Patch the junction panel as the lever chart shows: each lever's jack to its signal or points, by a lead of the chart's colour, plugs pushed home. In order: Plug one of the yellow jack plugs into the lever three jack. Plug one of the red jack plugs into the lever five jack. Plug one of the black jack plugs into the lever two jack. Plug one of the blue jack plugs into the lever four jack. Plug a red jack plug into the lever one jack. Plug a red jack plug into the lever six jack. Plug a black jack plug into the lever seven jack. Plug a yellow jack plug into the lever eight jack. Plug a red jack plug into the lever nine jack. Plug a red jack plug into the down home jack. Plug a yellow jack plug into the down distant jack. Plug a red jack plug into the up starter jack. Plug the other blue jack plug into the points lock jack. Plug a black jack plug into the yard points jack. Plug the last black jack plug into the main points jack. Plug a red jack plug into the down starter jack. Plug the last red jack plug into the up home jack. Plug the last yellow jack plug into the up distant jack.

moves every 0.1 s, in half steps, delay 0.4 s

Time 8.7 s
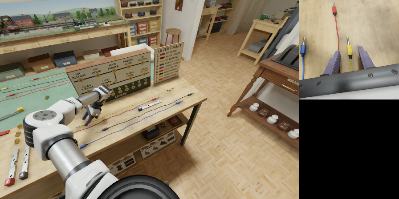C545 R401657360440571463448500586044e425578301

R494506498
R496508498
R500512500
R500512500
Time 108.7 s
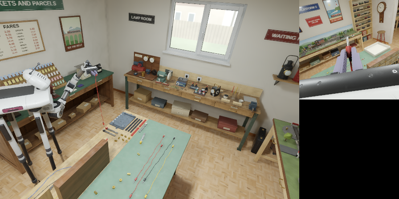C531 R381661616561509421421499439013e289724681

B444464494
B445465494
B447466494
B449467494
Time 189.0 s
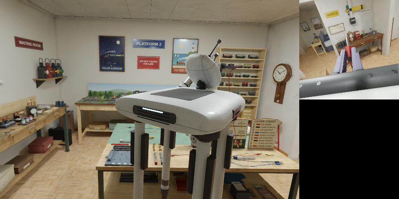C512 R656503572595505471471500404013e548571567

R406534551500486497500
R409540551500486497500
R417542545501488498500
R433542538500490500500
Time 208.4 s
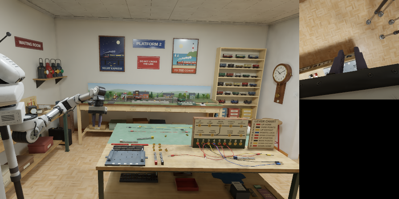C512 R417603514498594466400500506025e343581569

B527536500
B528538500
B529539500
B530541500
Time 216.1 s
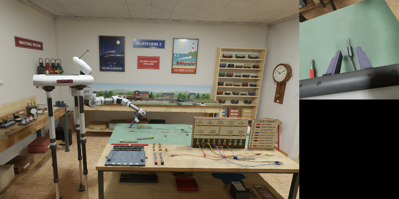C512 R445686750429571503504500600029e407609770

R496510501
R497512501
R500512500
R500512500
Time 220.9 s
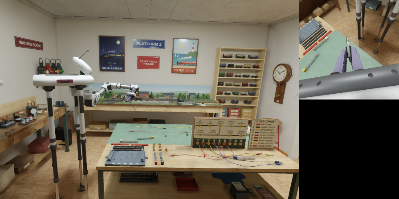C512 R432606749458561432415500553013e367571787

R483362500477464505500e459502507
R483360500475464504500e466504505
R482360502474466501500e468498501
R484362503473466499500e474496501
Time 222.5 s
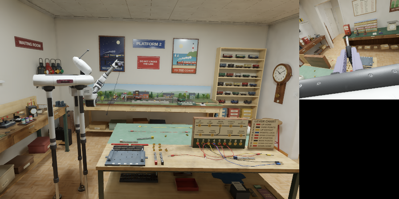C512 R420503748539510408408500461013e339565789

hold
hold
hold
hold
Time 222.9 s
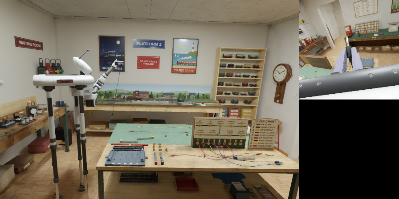C512 R419502748540509409408500460013e339565789

hold
hold
B498498500
B496495500
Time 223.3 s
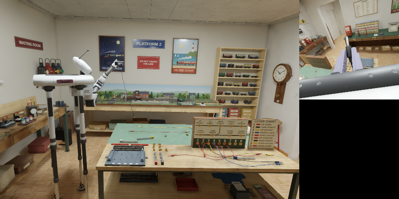C512 R419502748540509409408500460013e339565789

B494493500
B493490500
B491488500
B489486501
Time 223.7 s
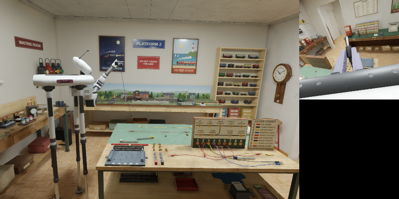C512 R419502748540509409408500460013e339565788

B487484501
B486481500
B484479500
B482477500
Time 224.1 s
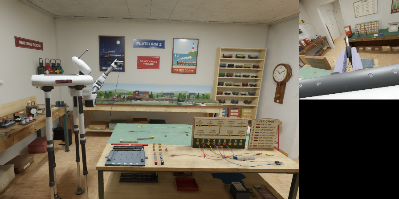C512 R419502743540509409408500460013e338565783

B480474501
B479472501
B478471501
B476469500
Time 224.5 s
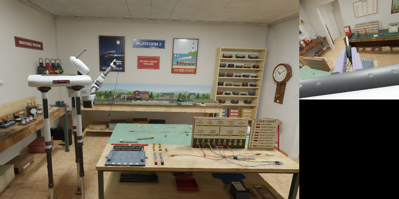C512 R418502734540509409408500460013e337565774

B475467500
B473465501
B472463501
B471462501
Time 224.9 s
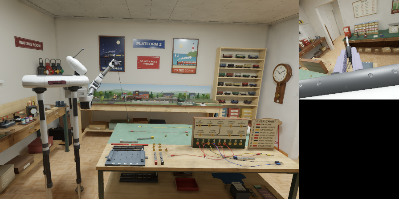C512 R416502719540509409408500460013e335565760

B470461500
B469460500
B468458501
B467457501
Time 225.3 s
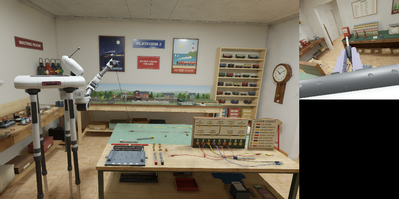C512 R415502704540509409408500460013e333565741

B466456501
B465455501
B465454501
B464453501
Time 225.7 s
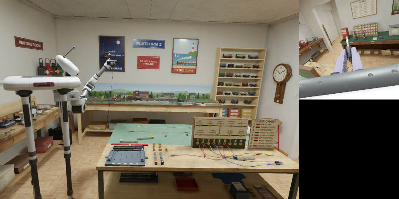C512 R412502680540509409408500460013e331565720

B464453501
B464453501
B464453501
B463453501
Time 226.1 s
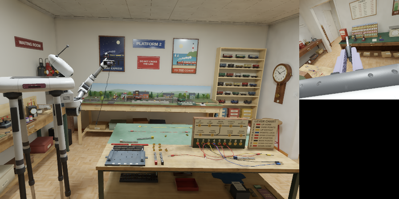C512 R410502657540509409409500459013e329565696

B463452501
B464452500
B464453500
B464454501
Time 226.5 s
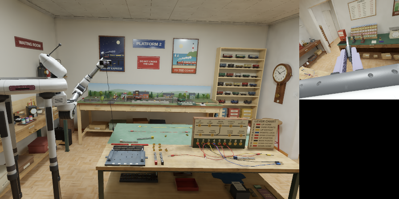C512 R407502635541509409409500459013e326565671

B464454501
B465454501
B466455501
R502500501 B467456501
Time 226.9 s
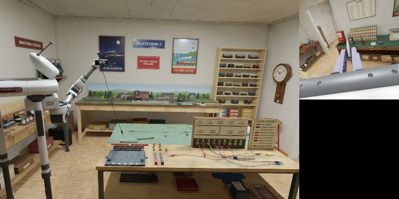C512 R405502610541509409409500459013e324565646

B467457501
B467458501
B468459501
B470461500
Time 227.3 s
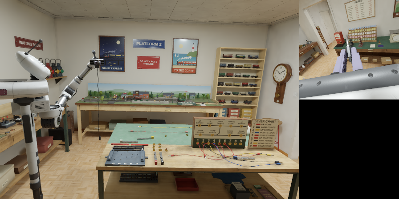C512 R403502585541509409409500459013e321565622

B471462500
B472464501
B473465501
B475467501
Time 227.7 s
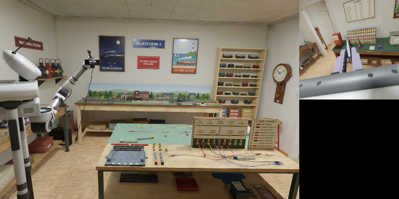C512 R400502560541509409409500458013e319565599

B476469500
B478471500
B479472501
B481474501
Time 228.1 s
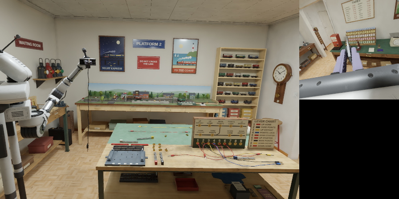C512 R399502543542509409409500458013e317565580

B482477500
B484479500
B485481501
B487484501
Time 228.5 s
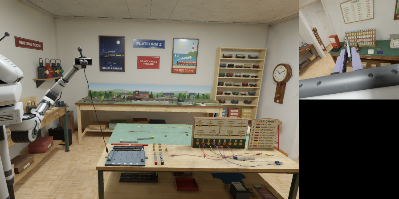C512 R398502527542509409409500458013e316565564

B489486500
B491488500
B493491500
B495493500
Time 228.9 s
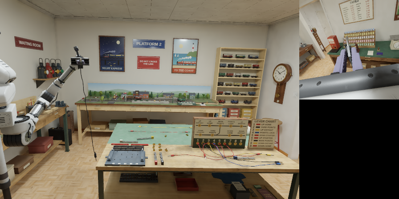C512 R396502514542509410409500458013e315565552

B497495500
hold
B501499500
B503497501
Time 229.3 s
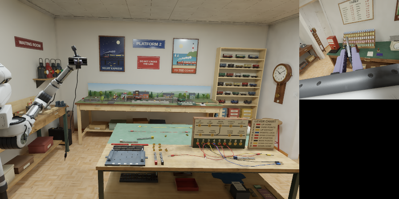C512 R396502508542509410409500458013e314565546

B507494502
B510491502
B513489503
B516486503
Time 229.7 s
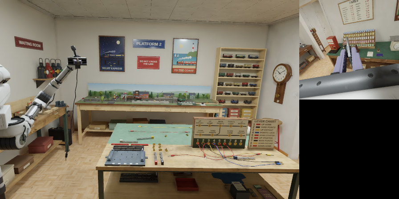C512 R396502506542509410409500458013e314565544

B520484504
B523481505
B526478506
B528476506
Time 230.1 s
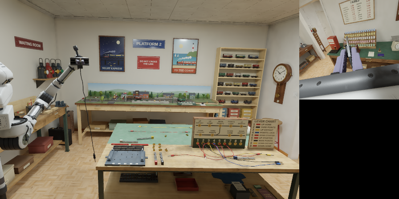C512 R401502506542509410410500457013e319565544

B531474507
B533472507
B536470508
B539468508
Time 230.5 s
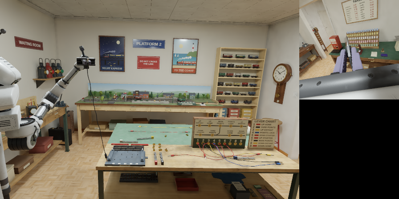C512 R412502507544509411410500456013e329565543

B541466509
B543464510
B545462510
B547461510
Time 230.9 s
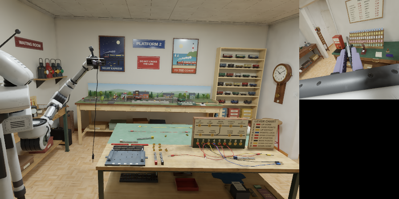C512 R428502508546509411411500454013e345565543

B548459510
B550458511
B552457512
B553456512
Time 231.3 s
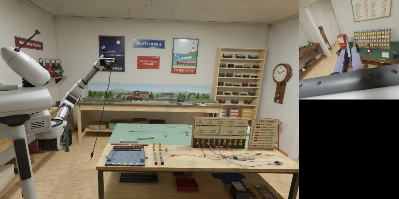C512 R449502510548509413412500452013e365565542

B554455512
B554455512
B555455512
B556454512
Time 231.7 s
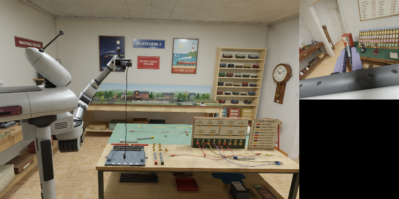C512 R471502512550509414414500449013e389565542

B556453512
B556453512
B556453512
B556454512
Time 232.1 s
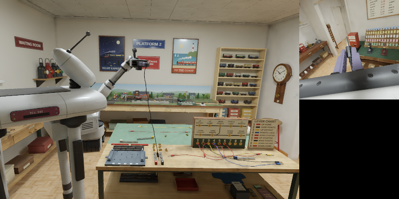C512 R501502516554509416416500446013e415565543

B555454512
B554455512
B554455512
B553456512
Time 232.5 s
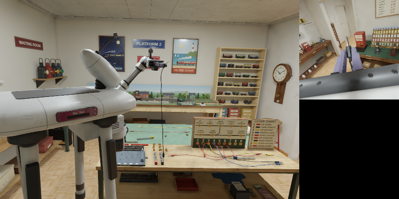C512 R529502521557509418418500443013e442565545

B552457511
B550459511
B548460510
B546461510
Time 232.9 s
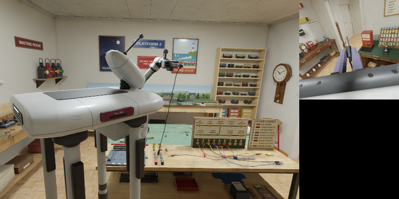C512 R555502527560509420420500440013e467565548

B545462510
B543464510
B541466509
B539468508
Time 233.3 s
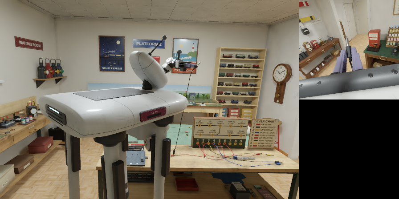C512 R580502534562509422422500438013e491565551

B536470508
B533472507
B531474507
B529476506
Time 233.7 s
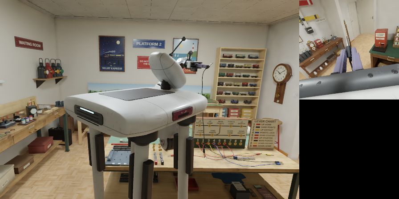C512 R601502540564509424424500435013e512565555

B525478506
B522481505
B519484504
B517486503
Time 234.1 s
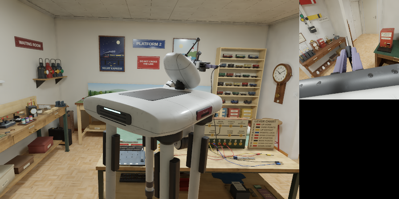C512 R615502545566509425425500434013e528565558

B513489503
B510491503
B507494502
hold
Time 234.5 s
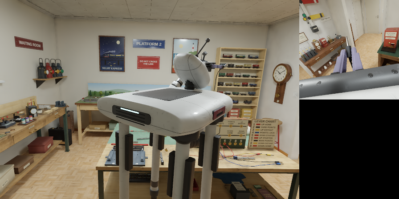C512 R628502549567509426426500433013e538565561

hold
hold
hold
hold
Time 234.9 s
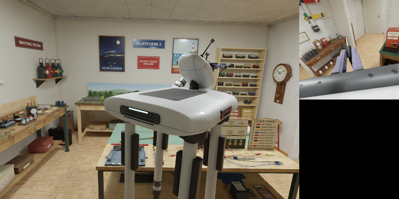C512 R633502551568509427427500432013e543565562

hold
hold
hold
hold
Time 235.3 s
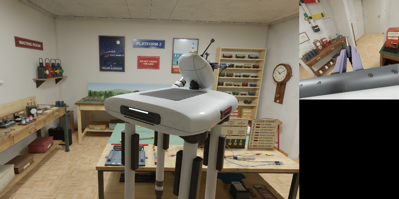C512 R633502551568509427427500432013e543565562

hold
hold
hold
hold
